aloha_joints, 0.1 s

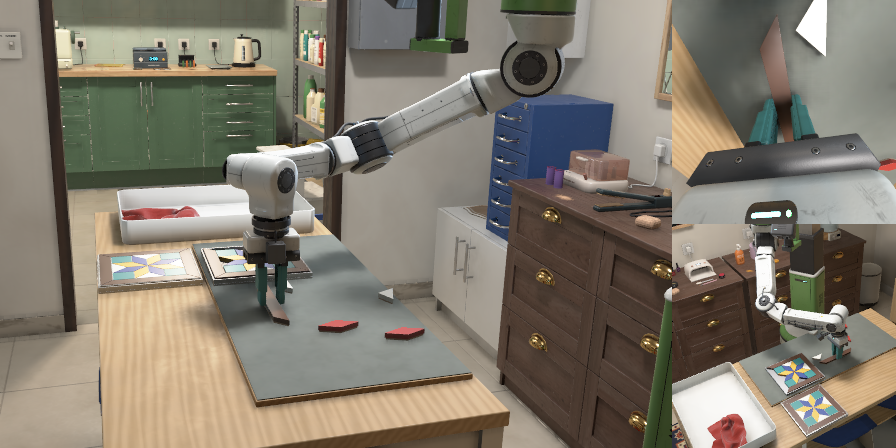R joints -24 59 -78 76 -123 93 125, 542 491 33, 0 0 -100, -49 -87 0, 23. Torso joints 487. Base. Camera -450 1380 565, 66 -70 -28, -72 -69 2
[-0.421, 1.033, -1.358, 1.328, -2.141, 1.618, 2.188, 0.25, 0.487, 0.000, 0.000, 0.000]

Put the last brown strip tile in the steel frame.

[-0.420, 1.043, -1.353, 1.338, -2.132, 1.631, 2.194, 0.21, 0.487, 0.000, 0.000, 0.000]
